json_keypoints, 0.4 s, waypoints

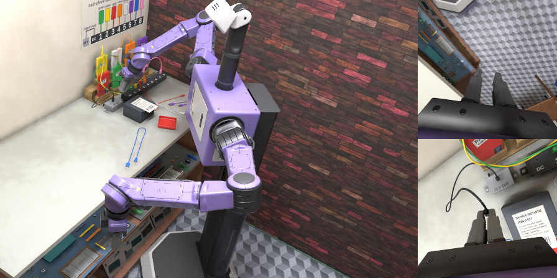R 353 -503 164, 34 -14 -93, -81 -54 -22, 9. L 450 420 199, 0 0 -100, 0 100 0, 24. Base. Camera 549 1213 1215, -30 -75 -59, -95 24 18
{"right": {"points": [312.0, -486.0, 275.2, 364.6, -494.8, 166.8, 341.1, -510.5, 160.5]}, "left": {"points": [450.2, 420.7, 319.2, 449.9, 442.4, 199.1, 449.9, 398.4, 199.2]}, "base": [0.0, 0.0, 0.000]}

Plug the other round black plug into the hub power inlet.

{"right": {"points": [234.1, -580.0, 191.1, 298.2, -624.9, 99.5, 284.5, -639.5, 99.3]}, "left": {"points": [450.3, 420.3, 319.3, 450.0, 442.1, 199.3, 450.0, 398.1, 199.4]}}
